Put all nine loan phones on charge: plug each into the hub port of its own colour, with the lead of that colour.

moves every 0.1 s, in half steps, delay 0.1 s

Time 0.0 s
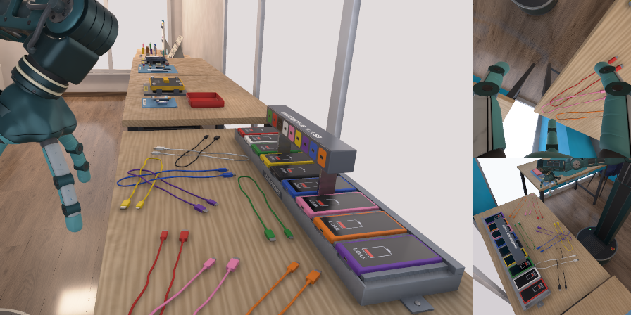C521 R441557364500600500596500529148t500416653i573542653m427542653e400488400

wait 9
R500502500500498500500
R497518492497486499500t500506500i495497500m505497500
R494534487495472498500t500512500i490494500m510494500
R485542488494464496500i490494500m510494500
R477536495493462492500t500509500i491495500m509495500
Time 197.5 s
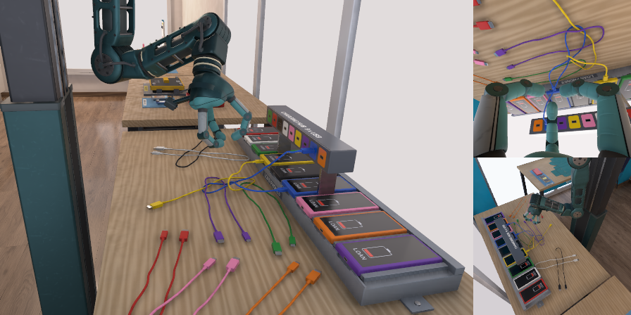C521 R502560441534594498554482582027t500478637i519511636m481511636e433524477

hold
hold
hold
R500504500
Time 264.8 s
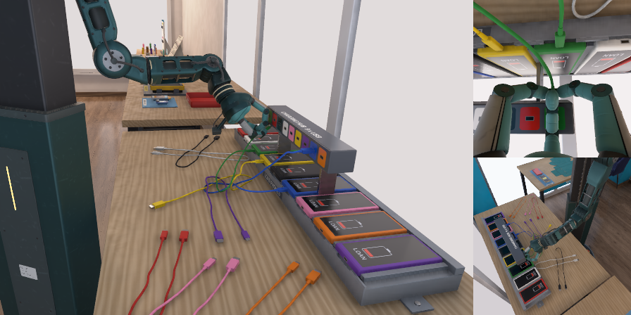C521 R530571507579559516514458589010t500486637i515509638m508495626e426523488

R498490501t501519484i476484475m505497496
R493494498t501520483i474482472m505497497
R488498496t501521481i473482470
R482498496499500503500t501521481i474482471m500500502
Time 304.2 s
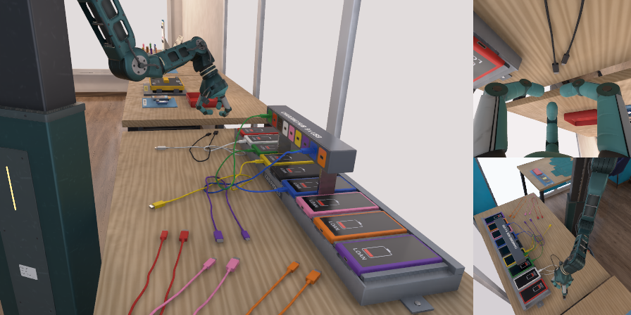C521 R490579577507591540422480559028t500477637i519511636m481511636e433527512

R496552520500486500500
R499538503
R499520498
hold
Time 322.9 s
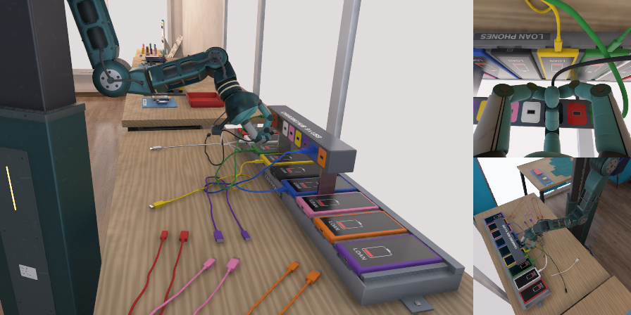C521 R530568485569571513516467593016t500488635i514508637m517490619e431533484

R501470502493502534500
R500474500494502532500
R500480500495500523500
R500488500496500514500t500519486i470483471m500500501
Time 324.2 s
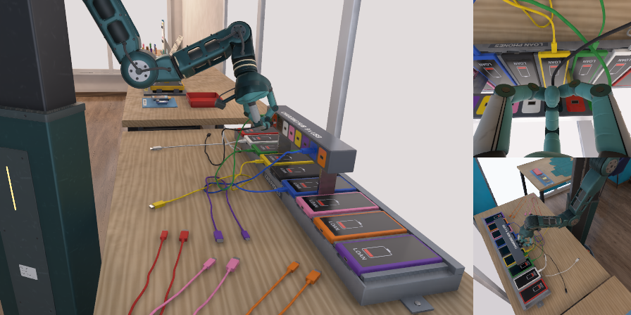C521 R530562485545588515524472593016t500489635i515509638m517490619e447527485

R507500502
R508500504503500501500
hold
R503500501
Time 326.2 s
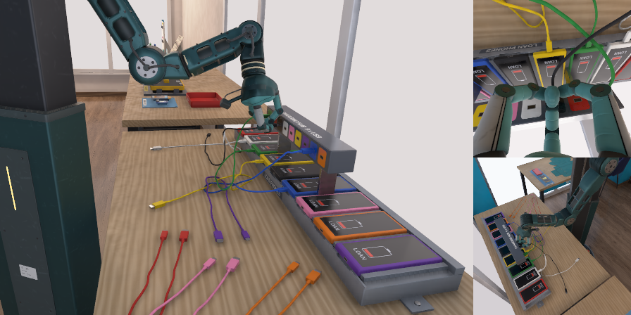C521 R532564485540589520529467590016t500489635i515509638m517490619e451525485

Rt500518487i469484466m500500499
R504500501i469484466
R504500501i469484466
R505500502i469484467m500500501
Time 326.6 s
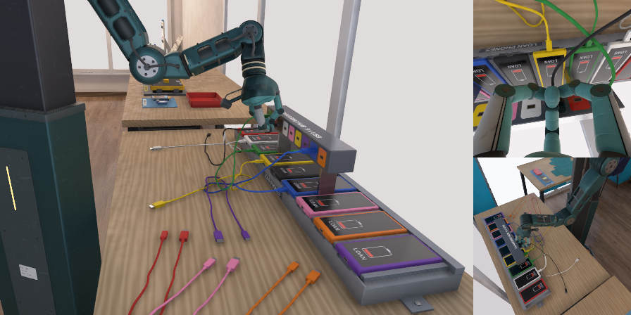C521 R533564485540590520529467590016t500489635i515509638m517490618e452525485

R505500502t500518488i469484467
Ri469484467
Ri469484467
Ri469484466m500500499
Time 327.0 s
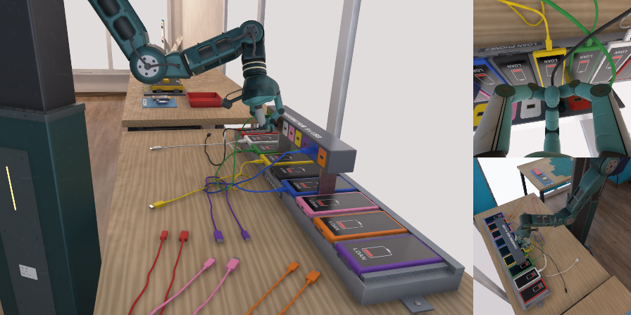C521 R533564486540590520529467590016t500488636i515509638m517490620e452525485

Rt500518487i469484467
Rt500519486i469484467
Ri470484468
R504500501i470484468
R507498502499500498500i470484468m500500501
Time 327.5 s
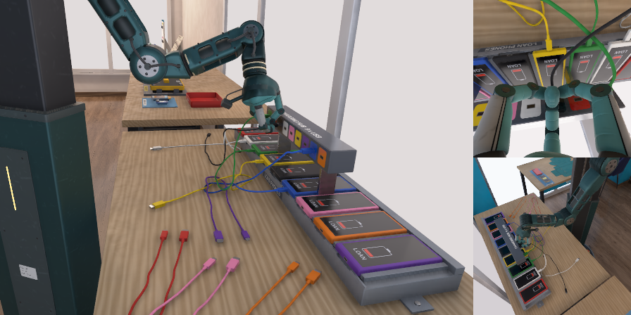C521 R533564486540590520529467590016t500488636i515508637m517490619e452525485

R510496503501502496500t500519485i470484468
R511494502500502494500i470484468
R514494504502500493500i470484468m500500499
R517494505i470484468
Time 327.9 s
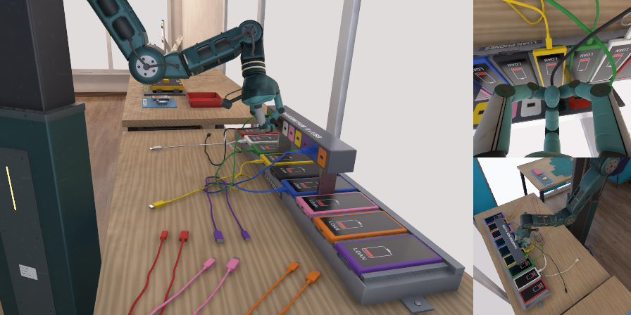C521 R533563486543588520529466590016t500488636i515508637m517490619e451525485

R518494504501500496500i470484468
R521494505i470484468m500500501
R521496505501500496500i469484468
R521496505t500520483i471483472
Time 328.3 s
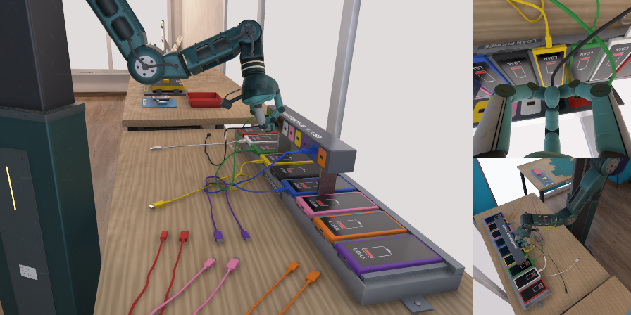C521 R533563486543588520528466590016t500488636i515508637m517490619e451525485

hold
hold
hold
R519494506t500520483i470483471m501500499
R521494505
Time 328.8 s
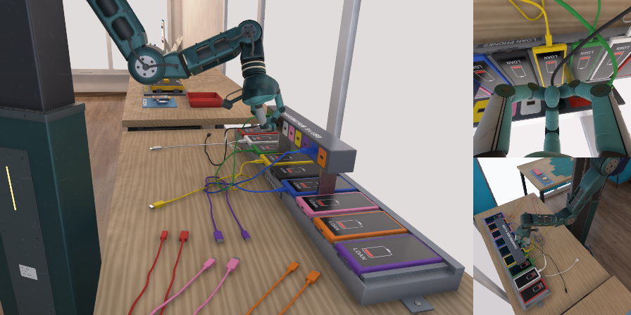C521 R534563486544588520528466590016t500488636i515509637m517490619e451525485

R523494507501500496500t500521482i470483470m501499498
hold
hold
hold
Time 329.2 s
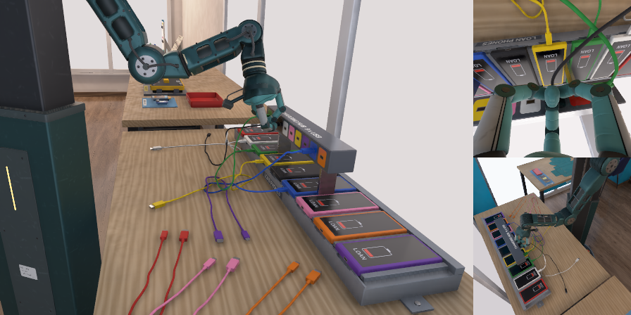C521 R535563486544587520528465590017t500488636i515509637m518489618e452525485

hold
Rm500500501
Rt500511492i482490487
R514496504t500500499i499499500m500500499
R510494503501500496500t500499500i500500501m499500500
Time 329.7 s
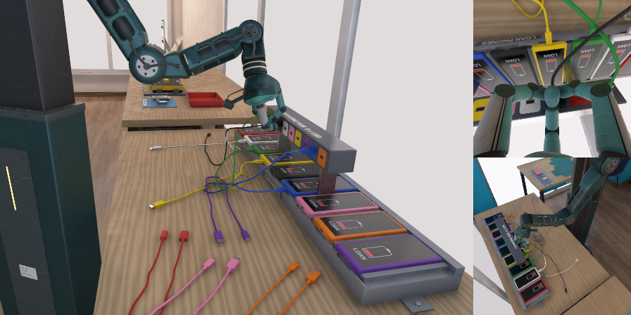C521 R535562486544587520528465589017t500488636i515509638m518489619e452525485

R507496502502502493500t500499500i501500500m498501500
R500494500501502491500t500499499i500500499m497502501
R489488498502502489500t500498499i501500498m495503502
R473478495502502489500t500492500i505503498m480511512
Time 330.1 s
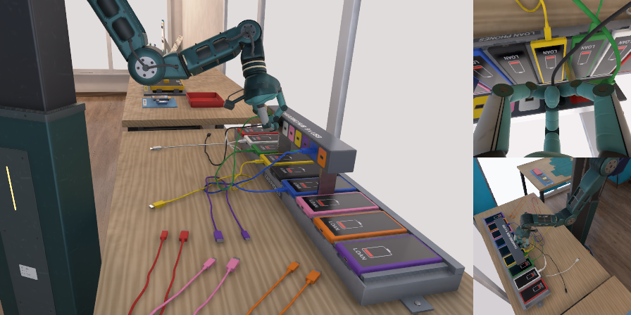C521 R536561486549585520527463589020t500485637i518510639m516491618e448527485

R456470490502502489500t500489499i508504497m472516515
R438470492505508485500t500492500i506503499m472516514
R418476501514522480500t500499500i501501500m480511509
R406492516525536481500i497498500m489507504
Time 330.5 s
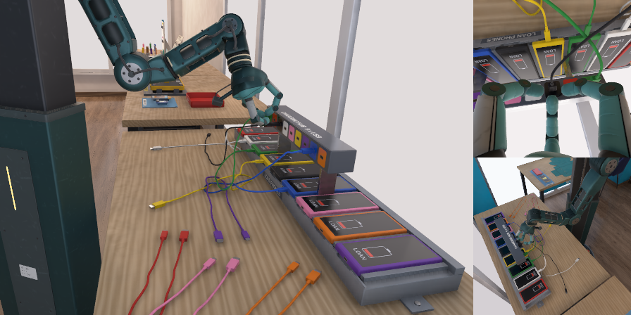C521 R526555485558578521527457586026t500475636i523514636m490506633e434532483

R406512533532550482500i496497500m494503502
R417532546535558490500
R431548556538560499500m498501501
R447552561537560504500
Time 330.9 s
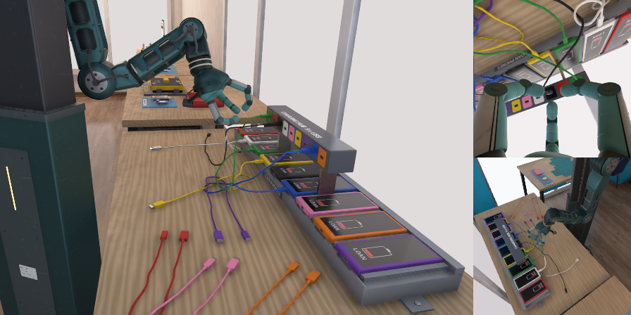C521 R507558492573568512549437560027t500478636i520511636m482510636e414536482

R455550565535562505500
R460538567533564503500
R463526570530566502500
R467518575528568501500
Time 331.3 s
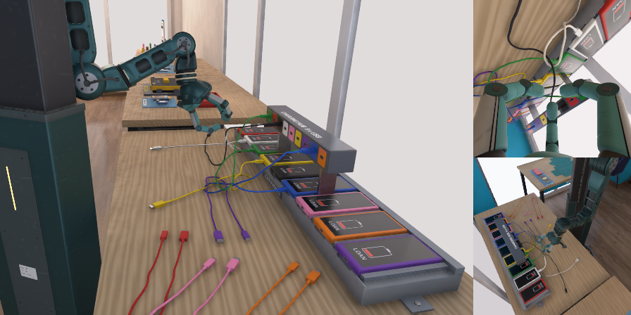C521 R498567505573568496568428516028t500478636i519511636m481511636e412536482

R469514576524570502500
R468512573521570505500
R463510570518570510500
R457510566515568514500
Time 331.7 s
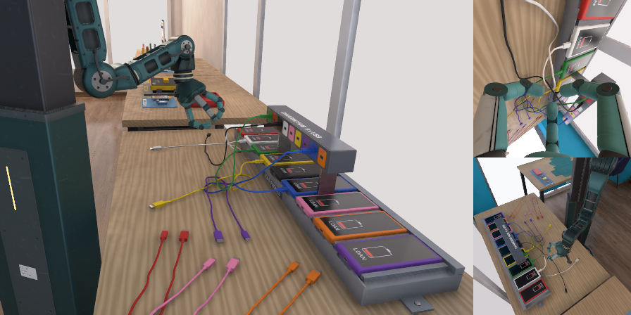C521 R490571520564572472566430470028t500478636i519511636m481511636e419535490

R452506561517568517500
R446502551518568521500
R440498542517566526500
R434498529519562531500
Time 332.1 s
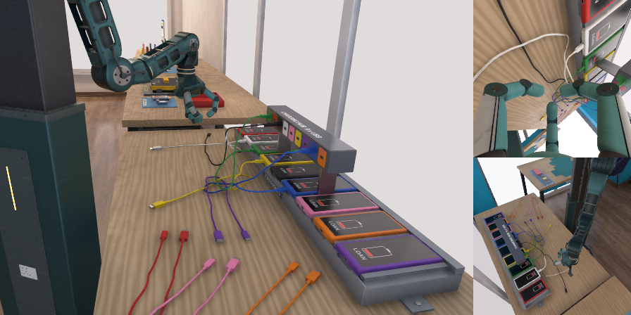C521 R479572532535583456550444434028t500478636i519511636m481511636e426533499

R427498517523560536500
R423500504526554539500
R419506492527546541500
R428510487523534536500
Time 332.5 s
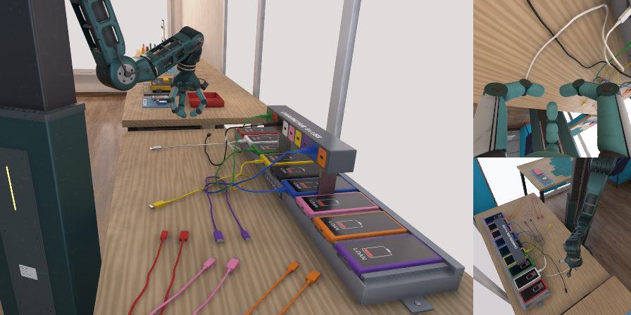C521 R463572535495593465530468410028t500478636i519511636m481511636e425534495

R445510487518522528500
R468508494510512518500
hold
R498502501501502502500
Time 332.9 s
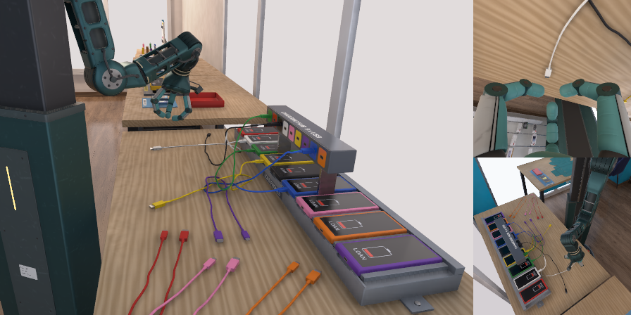C521 R452574534474594478521483404028t500478636i519511636m481511636e421535490

hold
hold
R499494498
R499482498e500482500
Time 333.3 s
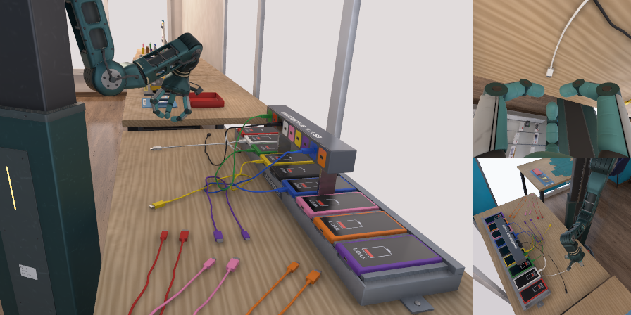C521 R452574534474594478520483404028t500478636i519511636m481511636e421535490

R500464500e500464500
R503454501e500454500
R500454500e500456500
R500462500e499458498
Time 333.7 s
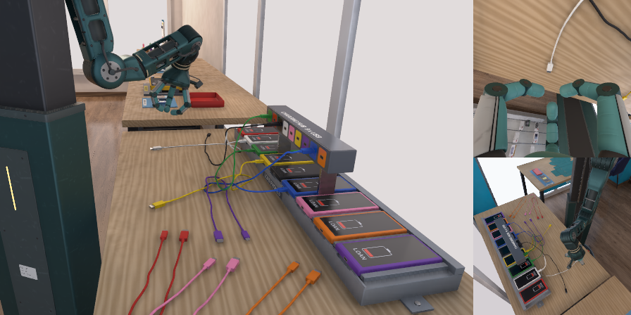C521 R452566534474594478520483404028t500478636i519511636m481511636e421527490

R500478500e497472499
hold
hold
hold
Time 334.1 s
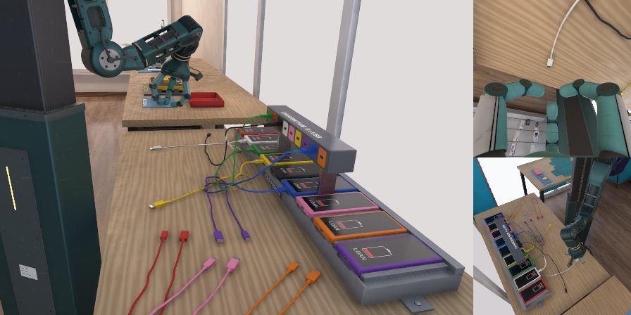C521 R452563534474594478520483404028t500478636i519511636m481511636e421523490

hold
R497502499
R492520496498504501500
R487540492499510503500
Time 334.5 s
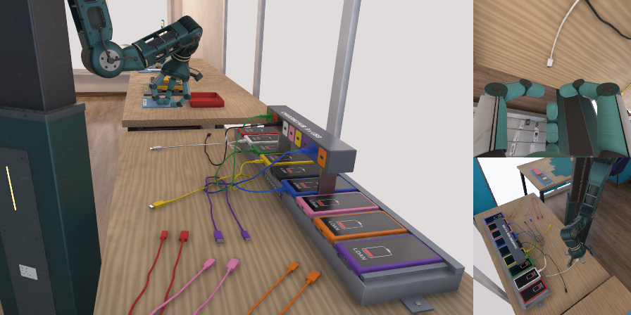C521 R451564533473594478519482403028t500478636i519511636m481511636e420523489

R479560488497514503500
R476572487497516503500
R474578486498518505500
R476574487498518505500
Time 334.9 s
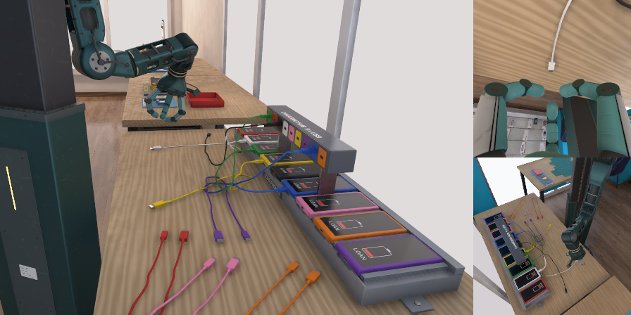C521 R446578531468592479509481402028t500478636i519511636m481511636e415524485

R482560490497514503500
R487540492499510503500
R492520496
hold
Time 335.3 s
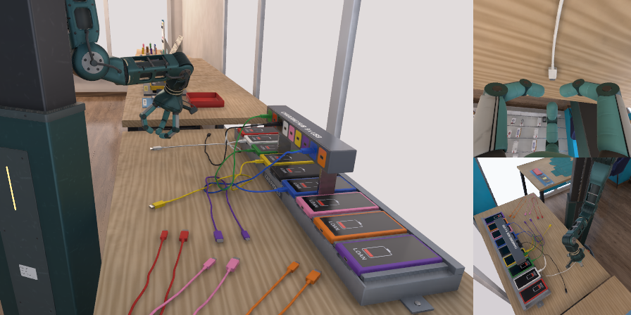C521 R443587529464591480502480402028t500478636i519511636m481511636e412524483

hold
hold
hold
R502516499
R504532501
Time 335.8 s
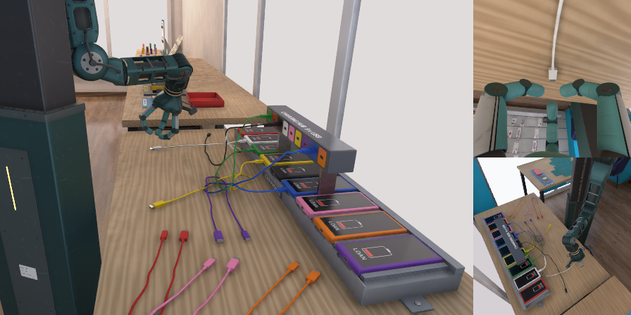C521 R443589529464591480502480402028t500478636i519511636m481511636e412524483

R504538501
R503534501
R502528499
R502520499
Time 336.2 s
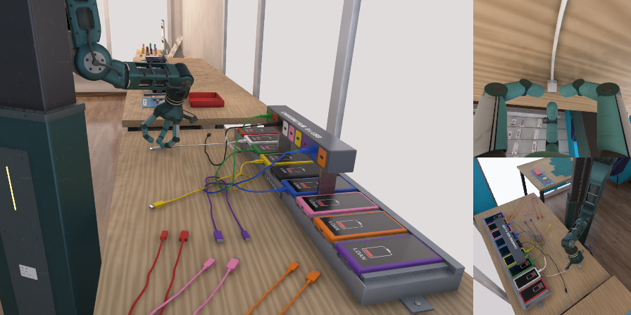C521 R444596529464591480502480402028t500478636i519511636m481511636e414524484

R500510500
R500504500499502498500
hold
R500500500500500500500
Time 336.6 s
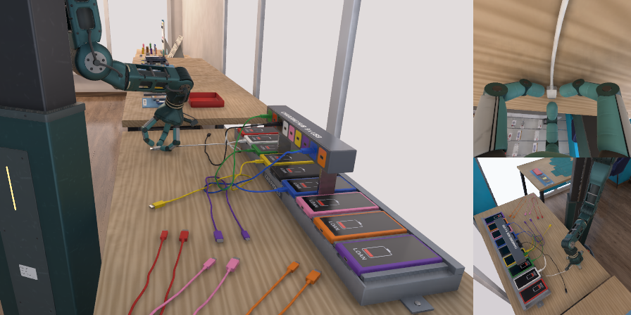C521 R444597529465591480501479402028t500478636i519511636m481511636e414524484

hold
Rt500503500i498499500m502499500
R500502500501500497500t500505500i496498500m504498500
R498504501503502497500
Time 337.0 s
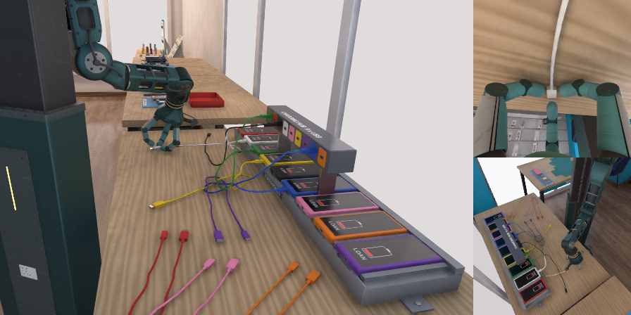C521 R444597529465592481501480402024t500480636i518510636m483510636e414524484

Rt500504500i496498500m504497500
Rt500504500i496498500m504497500
Rt500499500i500500501m504498500
Ri500500499m504497500
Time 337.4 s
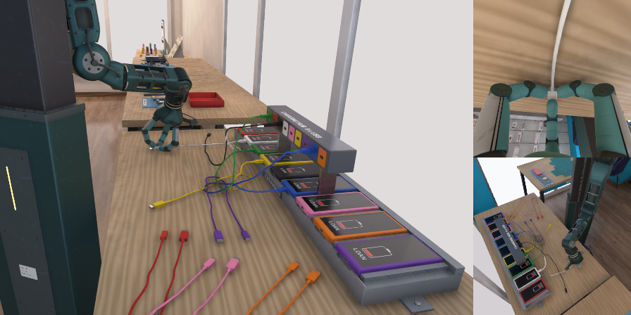C521 R444598529466592482500481402017t500483637i516509637m487507637e413524484

Ri500500499m504497500
Rm504497500
Rm504497500
Rm504498500
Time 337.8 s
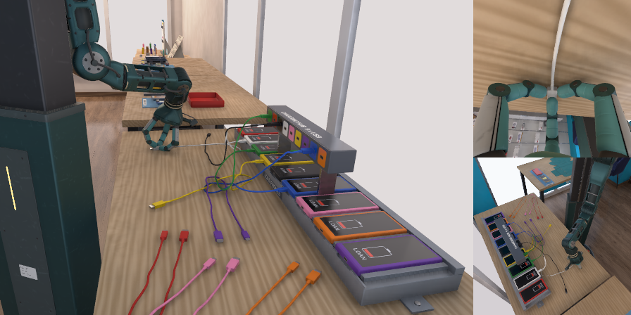C521 R444598529465592482500481402015t500481636i516509636m491505636e413524484

R502506499501500496500m504498500
R502506499502500493500m504498500
Rt500503499i497498498m502499499
R500500500501500497500t500507496i491495494m507496495
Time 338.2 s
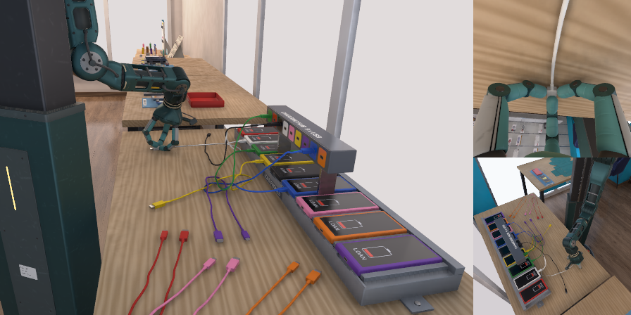C521 R444598529468593483500482402012t500482636i515509636m495503634e412524483

R500492500t500511493i486492490m511494491
R500484500t500510494i488493492m509495493
R500476500t500506496i492495495m501499500
R499474498i494496496m495503504
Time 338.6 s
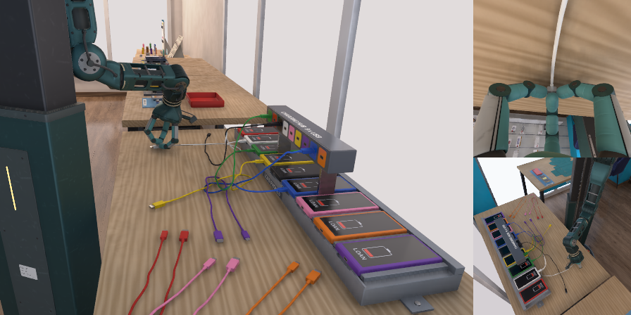C521 R444595529469593483499482402009t500482637i515509636m503498628e411524482

R500478500t500505497
R500486500
Rm499500501
hold
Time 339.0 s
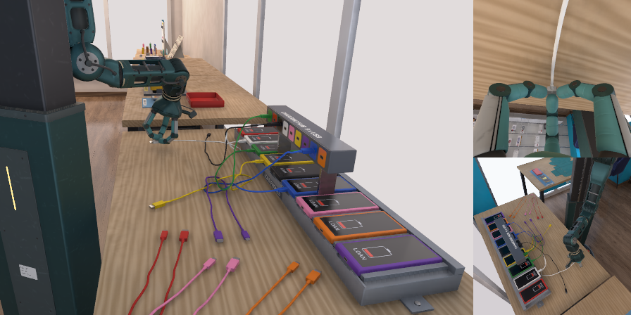C521 R444592529469594483499482402008t500482637i515509636m498501632e410524482

hold
R502500495495484504500t500507496i492495495m502499499
R504500488489468506500t500507495i491495494m502499498
R506498481484452508500t500508495i490494494m503498498
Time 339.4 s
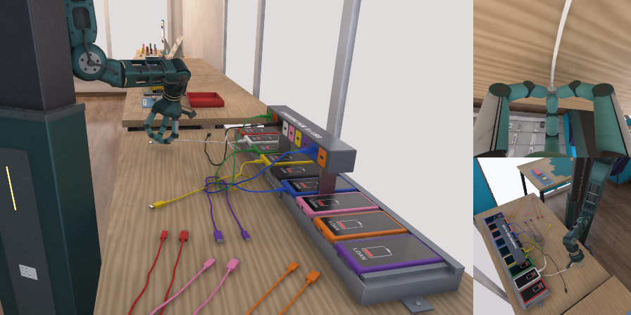C521 R444592528469592476511479403007t500483637i515509636m499500631e413524484

R507498477479440507500
R508498474477432506500t500509495i489494493m503498499
R508500470476430504500m502499499
R515500463477430502500t500508495i490494493m500500501
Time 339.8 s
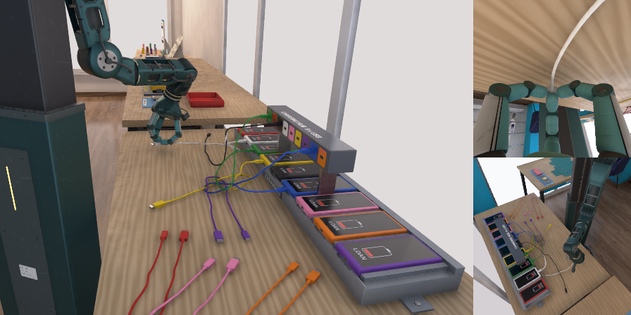C521 R446591521483585450553466423008t500483637i515509637m502499630e419523491

R523500456478428499500m499500501
R530502452482428498500
R535502448484428497500
R538502444486428496500
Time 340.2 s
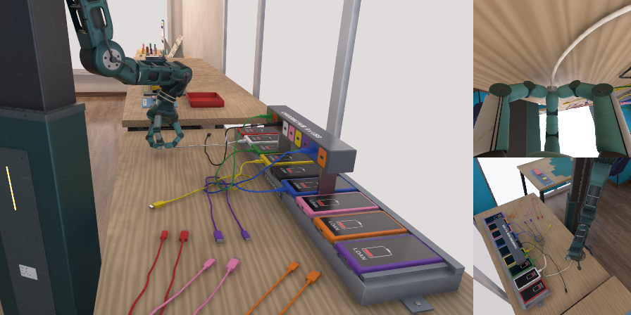C521 R453591511514577438583457464008t500483637i515509637m502499631e418523491

R536502441488426496500t500509494i489494492m501500499
R535498435496426499500t500510493i487493490m503499497
R531494430501426504500t500512492i485492489m504498496
R531490426503426509500t500513491i483491487m505497495
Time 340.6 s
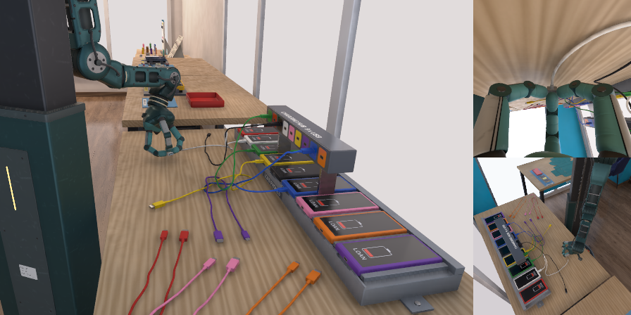C521 R461591498544575451589456512009t500483637i515509637m504498628e409524480

R530488422504426511500t500515490i481490485m505497496
R532486421503428514500t500516488i480489483m505497496
R535480424501428515500m503498498
R546464431498432513500
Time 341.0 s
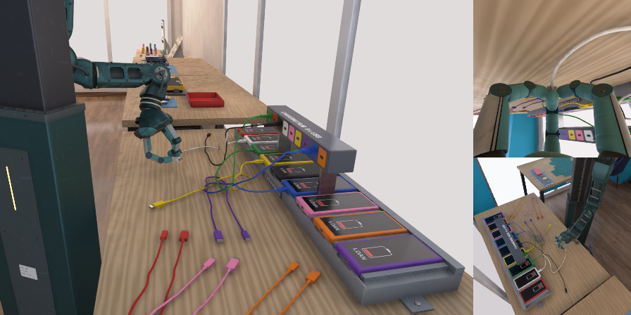C521 R468588483554581480575464555013t500483637i515509637m509495624e394522472

R557446438496440512500
R564432448494450508500
R570426457494458508500
R573426460494460506500
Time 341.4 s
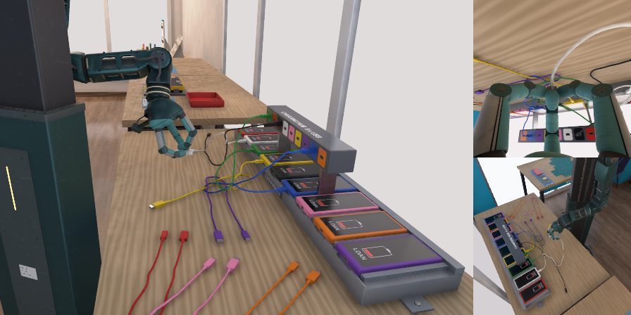C521 R480575472552586498551471581014t500483637i515509637m510494624e394523479

R572426462494462506500t500515489i482490485m498501502
R574432470494468506500t500511492i486492490m494503505
R579438479496474508500t500508494i490495493m491505507
R583448490496480508500i490495493m493504506
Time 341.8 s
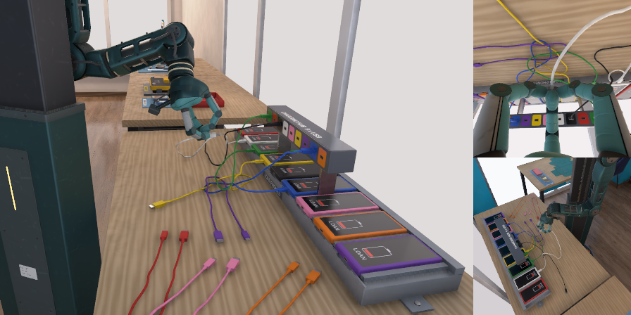C521 R496561465546588507532476592010t500483637i515509637m505497628e412524481

R587456499496486506500i490495493m496502503
R587464508498490505500i490495493
R589468511498494505500
R587472512498496507500
